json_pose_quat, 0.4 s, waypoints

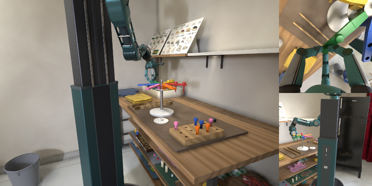R -109 488 228, 10 -3 -99, -22 -97 1, 14, tips 0 -16 152, 13 8 151, -13 7 151. Base. Camera 649 -476 401, -66 72 -21, 74 67 -3
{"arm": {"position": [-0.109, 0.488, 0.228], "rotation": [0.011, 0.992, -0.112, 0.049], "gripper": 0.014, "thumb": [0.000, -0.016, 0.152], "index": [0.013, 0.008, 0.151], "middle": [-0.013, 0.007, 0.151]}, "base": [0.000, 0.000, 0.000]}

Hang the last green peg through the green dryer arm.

{"arm": {"position": [-0.107, 0.487, 0.218], "rotation": [0.015, 0.992, -0.113, 0.048], "gripper": 0.001, "thumb": [0.000, -0.001, 0.144], "index": [-0.007, -0.003, 0.139], "middle": [0.007, -0.005, 0.138]}}
